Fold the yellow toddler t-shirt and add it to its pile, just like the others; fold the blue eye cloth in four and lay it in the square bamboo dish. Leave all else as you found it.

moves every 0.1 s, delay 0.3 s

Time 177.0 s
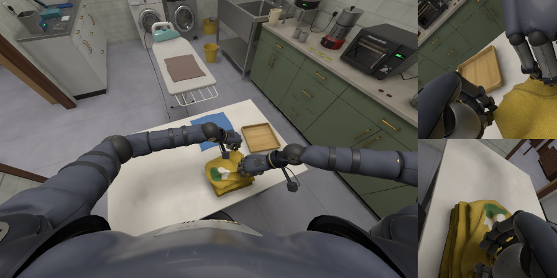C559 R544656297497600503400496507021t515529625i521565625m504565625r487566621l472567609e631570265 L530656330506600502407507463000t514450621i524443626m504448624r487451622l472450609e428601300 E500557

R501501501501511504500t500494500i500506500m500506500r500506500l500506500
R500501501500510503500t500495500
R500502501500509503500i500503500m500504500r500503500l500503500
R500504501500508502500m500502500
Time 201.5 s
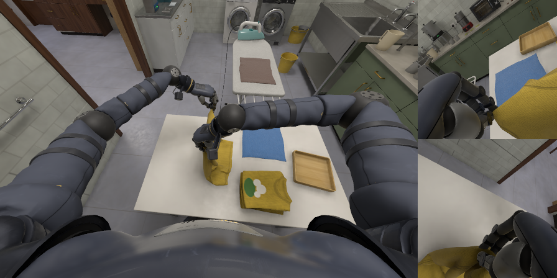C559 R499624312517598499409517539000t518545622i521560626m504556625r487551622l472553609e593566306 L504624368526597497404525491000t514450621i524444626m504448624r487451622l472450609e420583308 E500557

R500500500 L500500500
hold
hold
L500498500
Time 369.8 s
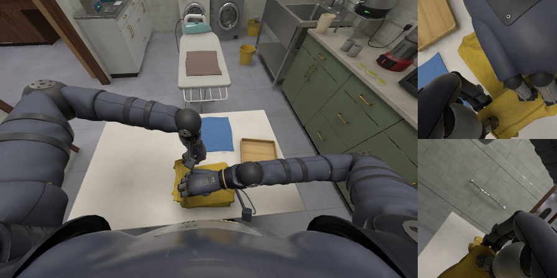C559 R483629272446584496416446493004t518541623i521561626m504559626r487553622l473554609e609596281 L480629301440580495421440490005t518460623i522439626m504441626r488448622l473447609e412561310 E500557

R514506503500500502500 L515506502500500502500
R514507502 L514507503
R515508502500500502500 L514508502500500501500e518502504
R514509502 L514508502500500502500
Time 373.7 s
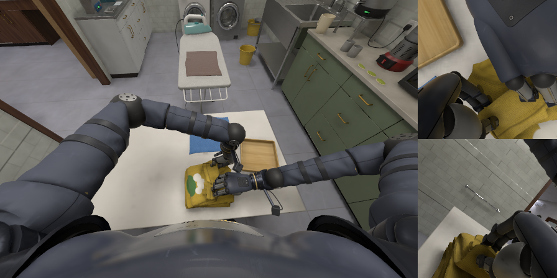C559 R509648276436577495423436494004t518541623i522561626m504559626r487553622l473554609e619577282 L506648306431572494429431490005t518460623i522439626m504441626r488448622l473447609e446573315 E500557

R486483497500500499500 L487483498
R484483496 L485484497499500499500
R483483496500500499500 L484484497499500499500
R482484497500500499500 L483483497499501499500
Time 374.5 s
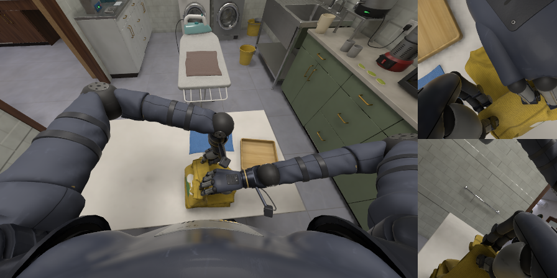C559 R498634274438578495422438494004t518541623i522561626m504559626r487553622l473554609e618578283 L495634304433574495427433492005t518460623i522439626m504441626r488448622l473447609e433565316 E500557

R480485497 L481486497
R481488497500500499500 L481489497499500499500
R481492497 L482492497
R481495496500501499500e484524498 L483495497500500499500
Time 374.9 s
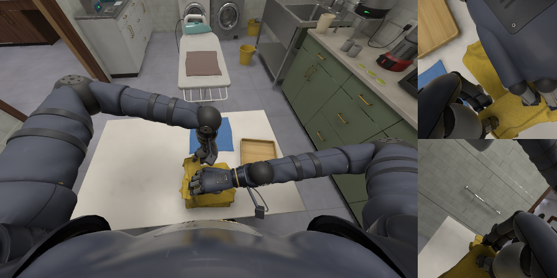C559 R489627273440580495420440493004t518541623i522561626m504559626r487553622l473554609e614584284 L488627303435576495424435493005t518460623i522439626m504441626r488448622l473447609e423560314 E500557

R482497497e483522498 L483496497
R484498497e484517500 L484497498500500499500
R485498498501500500500e484514502 L486498498
R487499498500500499500e486512502 L488499499
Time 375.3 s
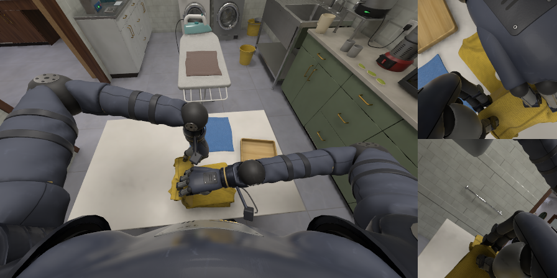C559 R481624272442581495419442494004t518541623i522561626m504559626r487553622l473554609e607593285 L480624301436577495423436493005t518460623i522439626m504441626r488448622l473447609e414558311 E500557

R490499499e489509502 L490500499
R494499499500500500500l500499500 L494500499
hold
hold
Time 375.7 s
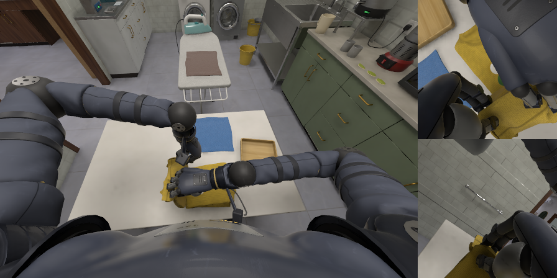C559 R474623271443582495418442494004t518541623i522561626m504559626r487553622l473554609e601599286 L474623301437578495423437493005t518460623i522439626m504441626r488448622l473447609e407557308 E500557

R501500500
hold
hold
hold
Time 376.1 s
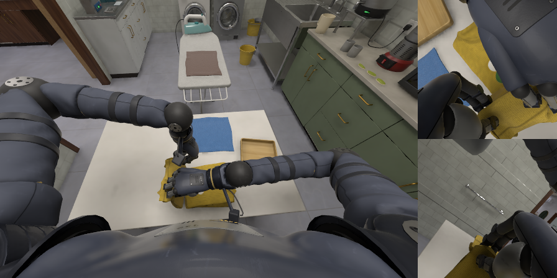C559 R473623271443582495418443494004t518541623i522561626m504559626r487553622l473553609e599601286 L472623300437578495423437493005t518460623i522439626m504441626r488448622l473447609e405557308 E500557

hold
hold
hold
hold
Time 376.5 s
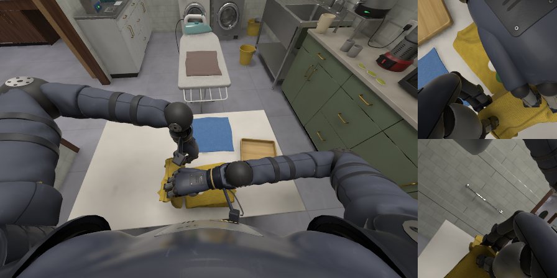C559 R473623271443582495418443494004t518541623i522561626m504559626r487553622l473553609e599600286 L472623300437578495423437493005t518460623i522439626m504441626r488448622l473447609e405557308 E500557

hold
hold
hold
R501502500 L501502500
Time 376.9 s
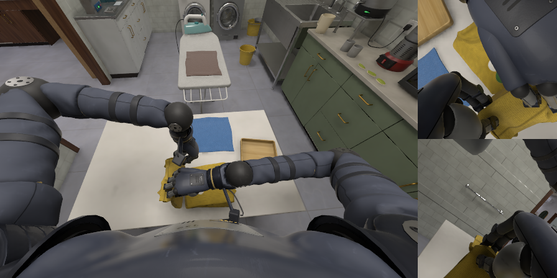C559 R473623271443582495418443494004t518541623i522561626m504559626r487553622l473553609e599600286 L472623300437578495423437493005t518460623i522439626m504441626r488448622l473447609e405557308 E500557

R503505500 L501505501
R504506500 L502507501
R505506501 L503508501
R506507501 L505507501
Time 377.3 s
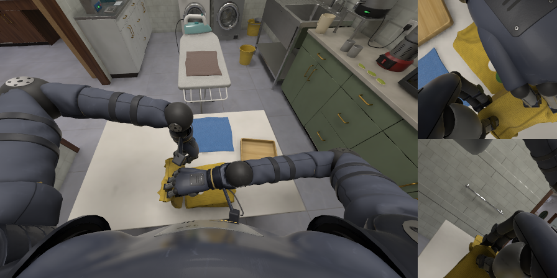C559 R473623271443582495418443494004t518541623i522561626m504559626r487553622l473553609e599600286 L472623300437578495423437493005t518460623i522439626m504441626r488448622l473447609e406557308 E500557

R507507501 L507506501
R509507502500500501500 L510505502500501501500
R511507502 L513504502
R512507502500500501500 L514504502500500501500
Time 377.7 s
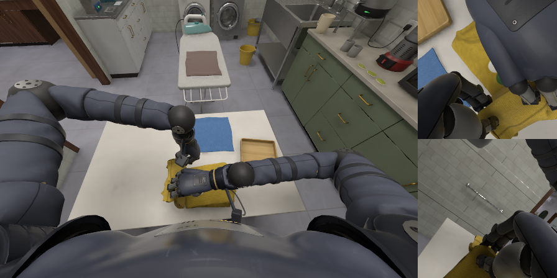C559 R475626271443582495418442494004t518541623i522561626m504559626r487553622l473553609e601599285 L473626301437577495423437493005t518460623i522439626m504441626r488448622l473447609e407559308 E500557

R513506502 L514505502
R513507502 L514506503500500501500
R513507502500500501500 L514506503
R514507502 L514506502
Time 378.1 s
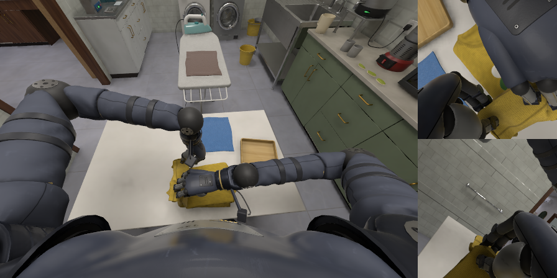C559 R479629272442581495419441494004t518541623i522561626m504559626r487553622l473553609e606596284 L478628302436577495424436494005t518460623i522439626m504441626r488448622l473447609e413561311 E500557

R514507502 L515507502
R514507502 L515508502500500501500
R514508502499499501500 L514508502
R514509502 L514509503500500501500
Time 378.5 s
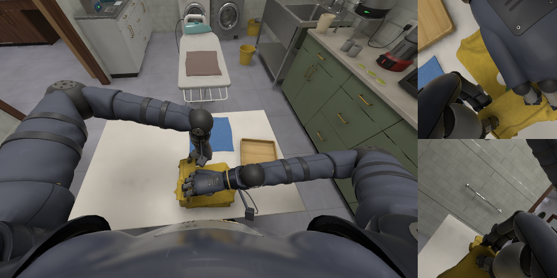C559 R485632273441580496420440494004t518541623i522561626m504559626r487553622l473553609e611591283 L484631303435576495424435494005t518460623i522439626m504441626r488448622l473447609e420563313 E500557

R513510503500500501500 L513509503500500501500
R513510502500500501500 L513510502500500501500e517502503
R513510501500500501500 L513510501500500501500e517504502
R512510501500500501500 L513510502500500501500e516506501
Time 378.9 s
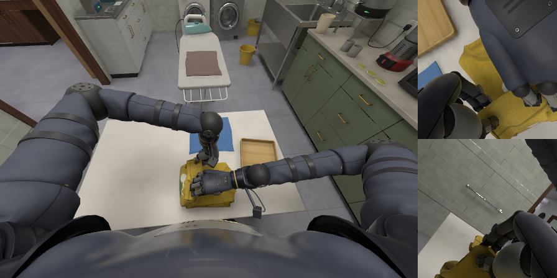C559 R491635274440580495421440494004t518541623i522561626m504559626r487553622l473553609e614585284 L491635304434575495425434494005t518460623i522439626m504441626r488448622l473447609e427566315 E500557

R511510502500500501500 L512511502500500501500
R510510502500500501500 L510511502
R510511502500500501500 L509511501500500501500
R509510501 L508510501
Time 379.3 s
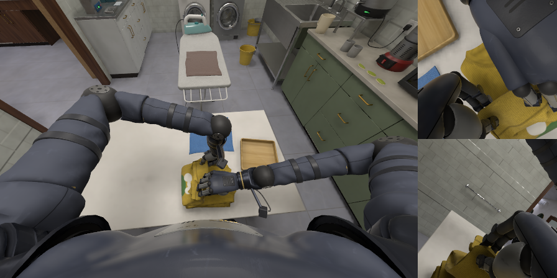C559 R497640275438579495422438494004t518541623i522561626m504559626r487553622l473553609e615582284 L496639304433574494426433494005t518460623i522439626m504441626r488448622l473447609e434568315 E500557

R508510501500500501500 L508510501
R506509501 L507510501
R506509501 L506509501500500501500
R505509500 L505508501
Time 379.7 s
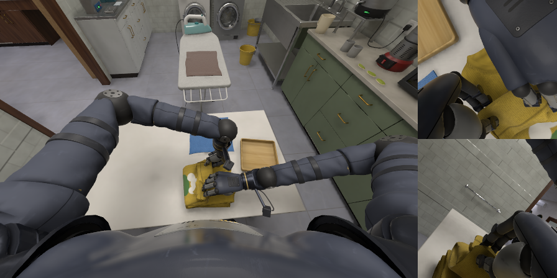C559 R501644275437578495423437494004t518541623i522561626m504559626r487553622l473553609e616580284 L500644305432573494427432494005t518460623i522439626m504441626r488448622l473447609e439571315 E500557

R504508501 L505507501
R503506501500500501500 L503507501
R502505500 L502506501
R501504500
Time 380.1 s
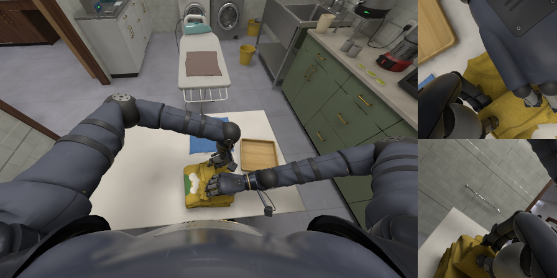C559 R504648276437577495423436494004t518541623i522561626m504559626r487553622l473553609e616581283 L503648306431572494428431494005t518460623i522439626m504441626r488448622l473447609e443574315 E500557

L501501500
hold
hold
L500499500
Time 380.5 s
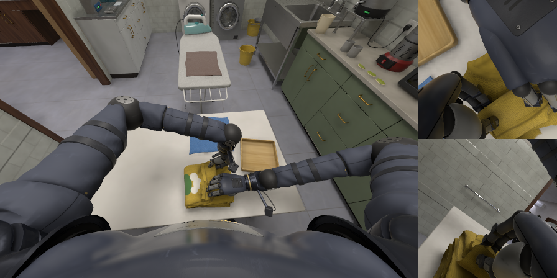C559 R505650276436577495424436494004t518541623i522561626m504559626r487553622l473553609e616581283 L504651306431572494428431494005t518460623i522439626m504441626r488448622l473447609e444575314 E500557

hold
L500499500500500501500
L500500500
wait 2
R499499500t501524489i498481493m501490495l500501500 L499499500t501475489i498519493l500499500
R498498499t499513495i499488496m501494497r500502499l500504500 L498498500t499486494i499513495m500506497r500497500l499496500
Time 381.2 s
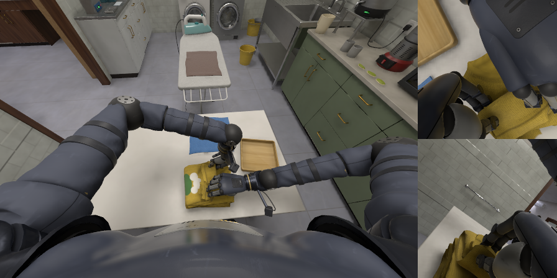C559 R505650276436577495424436494004t518541623i522561626m504559626r487553622l473553609e616581283 L504651306431572494428430494005t518460623i522439626m504441626r488448622l473447609e445575314 E500557

R497498499t498499499i500495498m500499498r500506499l499508500 L497497500t498500499i499505498m500501499r500493500l500494500
R498498500t498493501i501499499m500502499r500507500l500508500 Lt498506500i500500499m500498499r500493500l500492500
R498498500t497490501i500502499m500504499r500508500l500506500 L498498500t498508500i500498499m500496499r500492500l500493500
R497498500r500505500l500505500 L498498500t498506501i500497500m500496500l500494500
R497498500t498491500i500505500m500506500r500505500l500506500 L497497500t498507500i500495499m500495500r500494500l500494500
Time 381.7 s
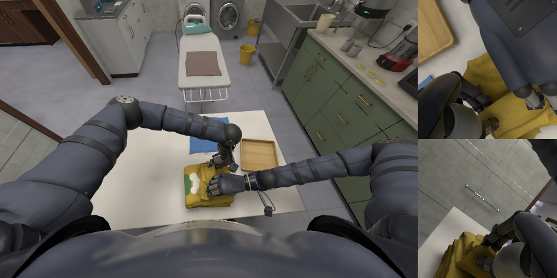C559 R504650276436577495424436494006t517539624i521560626m504559626r487555621l472557609e616582283 L504650306431572494428430494007t517462624i521440626m504441626r488445622l472443609e444575314 E500557

R497498500t499495500m500504500r500504500 L497497499t499506500i500494500r500495500l500494500
R498498500t500496500i500505500m500504500r500505500l500505500 L497498499t500504500i500496500m500496500r500495500l500495500
R498498499i500504500m500503500r500504500l500504500 L498498500t500503500i500497500m500496500r500495500l500495500
R498498499t501497500i500504500m500504500r500505500l500505500 L498498500i500498500m500496500r500496500l500496500
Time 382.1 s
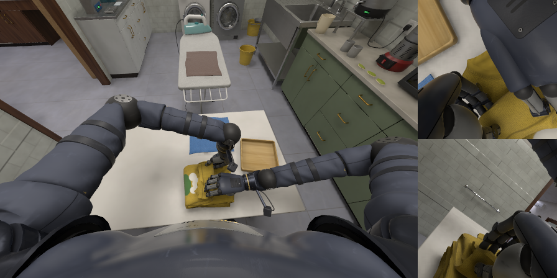C559 R503649276436577495424436494020t515529625i521563625m504564625r487563622l472565609e616582284 L503649306431572494428430494020t515471625i521436625m504436625r488437622l472435609e443574315 E500557

R498498500i500503500 L498498500t500502500i500498500m500497500r500497500l500497500
R501498500 L502498500
R505497500t500498500i500502500m500502500r500502500l500502500 L506497500500500499500t501502500i500498500m500498500r500498500l500499500
R509496500500500499500t500499500m500501500r500501500 L509496500r500499500l500499500
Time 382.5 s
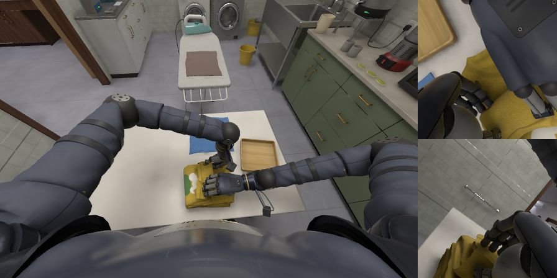C559 R502648276436577495424436494029t515525625i521569625m504569625r487569622l472571609e616582284 L502648306431572494428430494030t515476624i521431625m504431625r488430622l472428609e442574315 E500557

R510496501t500498500i500502500m500502500r500502500l500502500 L510495501500500499500t500502500i500498500m500498500r500498500l500498500
R510495502500500499500r500501500 L510495501500500499500r500499500
R510494501500500499500t500498500i500502500m500502500r500502500l500502500 L509494501500500499500t500502500i500498500m500498500r500498500l500498500
R509493500500500499500 L508493500500500499500
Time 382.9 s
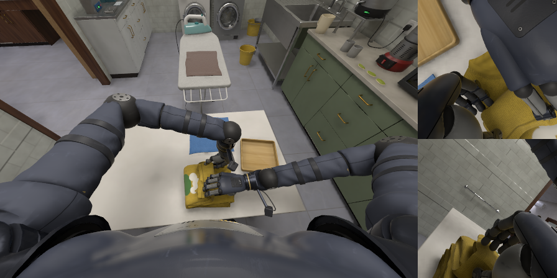C559 R504647276436577495423436494034t515522625i521571625m504572625r487572622l472574609e617580283 L504647306431572494428431494034t515478624i521429625m504428625r488428622l472426609e443573315 E500557

R507492500500500498500t500498500i500502500m500502500r500502500l500502500 L507492500500500498500t500502500i500498500r500498500l500498500
R503490500500500495500 L503491500501500495500m500499500
R499488501501500493500t500498500l500502500 L499489500501500492500t500502500m500499500l500498500e484492502
R495486501501500490500i500501500r500501500 L495486500501500489500i500499500r500499500
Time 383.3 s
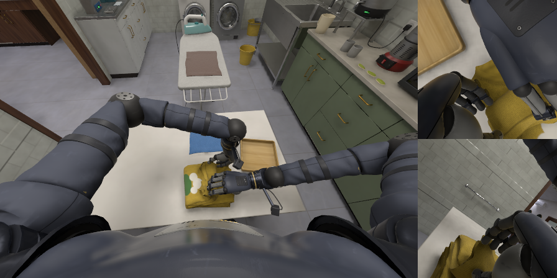C559 R508645276437578495422437494038t515521625i521573625m504574625r487574622l472576609e620575282 L508644306432573494427432494038t515480624i521427625m504426625r488426622l472424609e446573315 E500557

R492484500501500487500t500498500i500501500m500501500r500501500 L493484499501500486500t500502500i500499500m500498500r500499500
R490483499501500486500r500501500l500501500 L491483499501500485500t500501500r500499500l500499500
R490484500501500486500i500502500m500502500r500502500l500501500 L489484498501500485500t500501500i500498500r500498500
R489488500501499487500 L488488498501500485500l500499500
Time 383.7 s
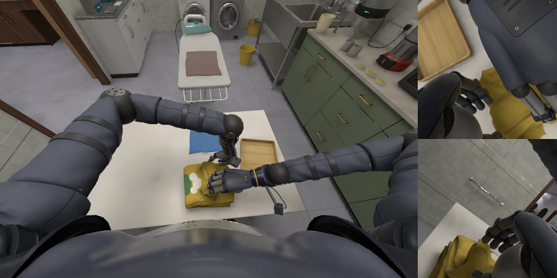C559 R509640277446584496416445493041t515519625i521575625m504575625r487575622l472578609e621569283 L508640306441580495420440494041t515482624i521425625m504425625r488425622l472422609e440570316 E500557

R489493499501499487500t500499500l500501500 L488493497501500485500t500501500m500499500l500499500
R488496499501500486500 L488497498501500485500t500501500
R488498500502501486500t500498500i500501500m500501500r500501500l500501500 L488499498501500485500t500502500i500499500r500499500l500499500
R488500499502500486500 L488500498501499485500
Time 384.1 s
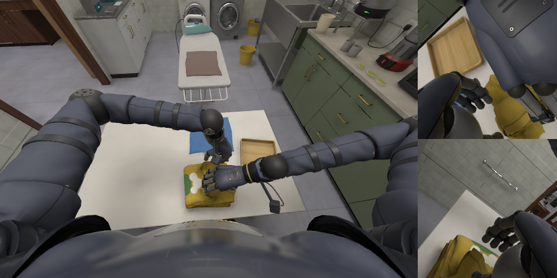C559 R505634277464593497407464492045t515517625i521577625m504577625r487577622l472579609e617565289 L505633306460592497409460493044t515483624i521423625m504423625r488423622l472421609e423569313 E500557

R488501499501500487500r500501500l500501500 L487502498501500486500m500499500l500499500
R487502499501500488500 L487503498501500487500
R487503499501500488500i500501500m500501500r500501500l500501500 L488503498501500487500i500499500r500499500l500499500
R488503499501500489500 L488504498501500488500
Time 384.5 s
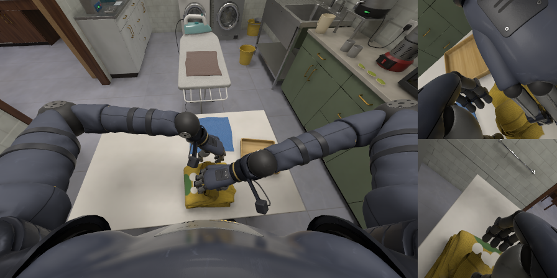C559 R501633276484599499402484492047t515516625i521578625m504578625r487578622l472580610e606565299 L501633305482598499402482492047t515484624i521422625m504423625r488422622l472420609e406573305 E500557

R489504499501500490500t500499500l500501500 L488505498501500489500t500501500m500499500l500499500
R490505499501500491500 L490506499501500490500
R491505499501500492500 L491506499501500491500
R492505499501500493500 L492506499500500493500
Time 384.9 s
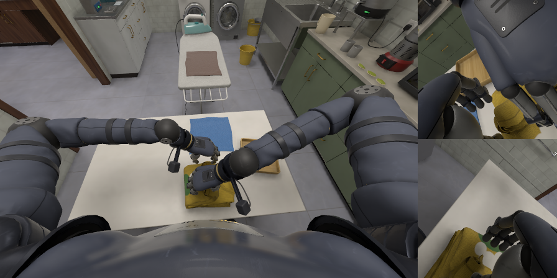C559 R497634276502600500400502492048t515515625i521578625m504579625r487579622l472581610e591563308 L496634304501600500400501492048t515485624i521422625m504422625r488421622l472419609e393576295 E500557

R494504499501500494500 L494505499500500494500
R497502499 L497503499
R499501500
hold
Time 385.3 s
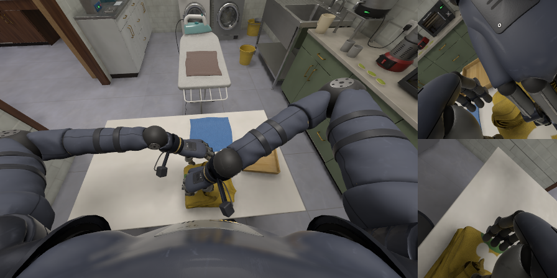C559 R493637276514599501401514492049t514515625i521579625m504579625r487579622l472581610e579562313 L493637304514599501401514492049t514485624i521421625m503421625r488421622l472419609e385578287 E500557

hold
R500500500500500499500t501498500i500502500m500502500r500502500l500502500 L500500500500500499500t501502500i500498500m501498500r500498500l500498500
R499500500500500497500t501496500i500504500m500504500r500504500l501504500 L499500500501500497500t501504500i500496500m501496500r500496500l500496500e498497498
R499500500500500496500 L499501500501500496500t500504500
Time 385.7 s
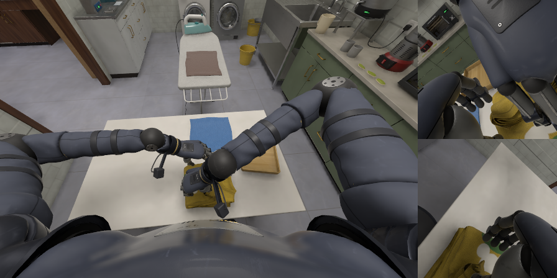C559 R492637276517598501402517492049t514515625i521579625m504579625r487579622l472581610e576562314 L492637304517598501402517492049t514485624i521421625m503421625r488421622l472419609e384578286 E500557

R500500500501500496500t500497500i500503500m500503500r500503500l500503500 L499501500500500496500t500503500i500497500m500497500r500496500l501497500
R500500500501500495500t500496500i500504500m500504500r500504500l500503500 L500500500500500495500t500504500i500496500m500497500r500496500l501497500
R500500500500500494500l500503500 L500500499500500494500m500497500l500497500
R500501501500500494500t500495500i499505500m501505500r500505500l500503499 L500501499501500494500t500505500i499495500m500495500r500495500l500496500
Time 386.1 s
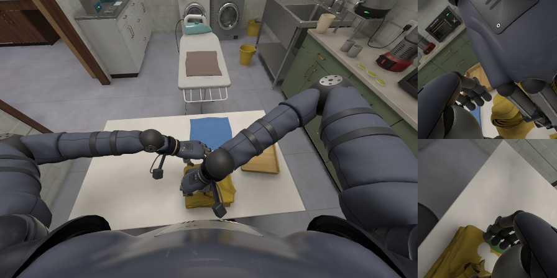C559 R492638276521598501402521492055t515512625i521582625m504582625r487583622l473585610e573561314 L492638304521598502403521492056t515488624i521418625m504418625r487418622l472415609e383578285 E500557

R500501501501500494500l500503499 L501501499501500493500m500497500r500497500
R500501500501499493500t500494500i500506500m500506500r500506500l500505498 L501501499500500493500t500506500i500494500m500494500r500494500l500495498
R501501500501500492500i500504500m500504500r500504500 L501502499500500493500t500504500i500497500m500497500r500497500l500497499
R501501500501500492500t500493500i500507500m500507500r500507500l500507497 L502502499501500493500t500507500i500493500m500493500r500493500l500493497
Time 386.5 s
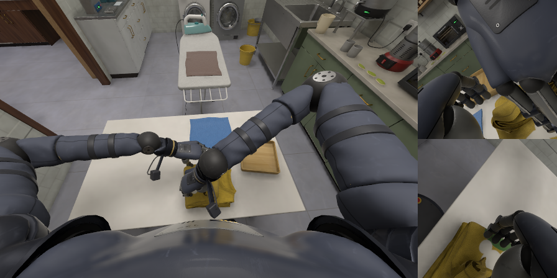C559 R493638276529596502404529493064t515507625i521586625m504586625r487587622l472589609e568559315 L492638304529596502405529492064t515493624i521414625m504414625r487413622l472410609e381578282 E500557

R501501500501500493500t500496500i500504500m500504500r500504500l499506498 L502502500501500492500t500504500i500497500m500496500r500496500l500495498
R501502501501500493500t500493500i500506500m500507500r500506500l499507497 L502502500501500492500t500507500i500493500m500493500r500493500l499493497
R502502501500500493500l499505498 L502502500501500493500t500504500i500496500m500496500r500496500l499495498
R502503501500500493500t500495500i500504500m500505500r500505500l500504498 L502503499501500494500t500505500i500495500m500495500r500495500l500496498
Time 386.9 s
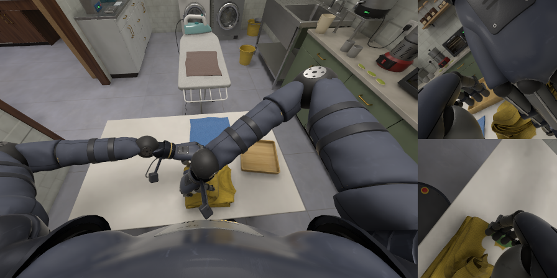C559 R493638276539592503408539493077t515501625i521593626m504593625r487594622l473592608e561557316 L493638303539592503408539493076t515499624i521407625m504408625r487407622l473407608e380579280 E500557

R502504501501500494500t500497500i500504500m500504500r500504500l500504498 L503504499501500494500t500504500i500497500m500496500r500496500l500497498
R503505501501500494500 L503505500500500494500i500497500m500496500
R503505500500500495500t500498500i500502500m500502500r500503500 L503505499500500494500t500502500i500498500m500497500r500497500l500497498
R503506500500500495500 L503505499501500495500
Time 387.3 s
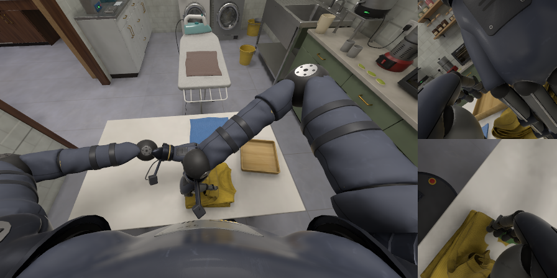C559 R494639276548587504413548493092t515493625i521600626m504600625r487600622l472600605e556556316 L494639303548588504413548493090t515506624i521400625m504401625r487400622l472401605e379586275 E500557

R503506501501500496500t500498500i500501500m500502500l500501499 L504505499501500496500t500501500i500499500m500498500
R502504501501500497500e495505499 L503505500500500497500t500501500l499496498
R502503501500500497500m500501500e501509500 L502504500500500497500
R503502500e505511500 L503502500
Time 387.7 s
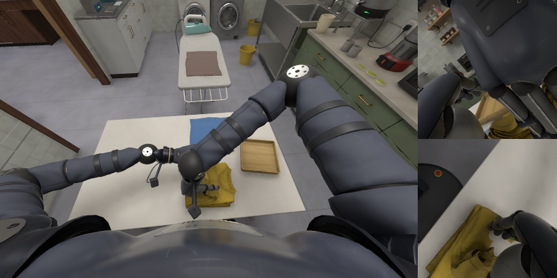C559 R496641277555583504417555493096t515490624i521602625m504603625r487604622l472602604e552556316 L496641303555583504417556493096t515510624i521398625m504397625r487396622l473401605e381593269 E500557

R505502500e508509500 L505501500
R506501500e508506500 L507501500
R507501501e507502500 L508502500
R509502501 L508502501
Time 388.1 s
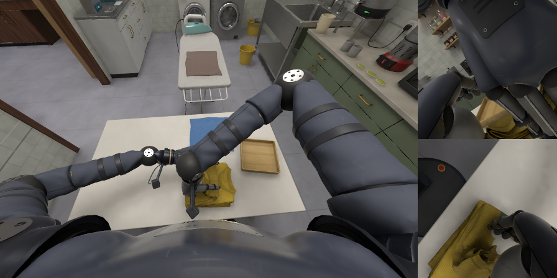C559 R497642277559581504419559493096t515490623i521604625m504604625r487604622l473600605e552559316 L497642303559581504420559494096t515511623i521396625m504396625r487395622l472398604e382597266 E500557

R510502501 L508501501
R510501500 L510501501e505499510
R511501501 L511501501
R512501501e513504499 L512501501
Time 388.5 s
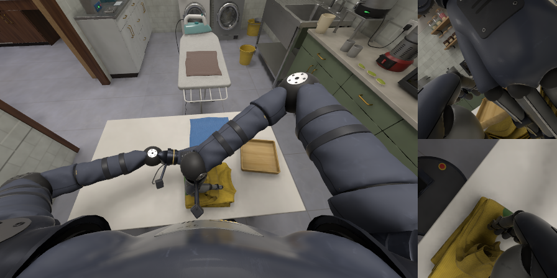C559 R500643277559581505419559493096t515490623i521604625m504604625r487604622l473600605e556560316 L500643303559581505419559494096t515511623i521396625m504396625r487395622l472398603e384598268 E500557

R512501501e515505499 L512501500
R512500501e516507498 L512501500
R513500501e517506498 L513500501
R513501501e517505498 L513500501
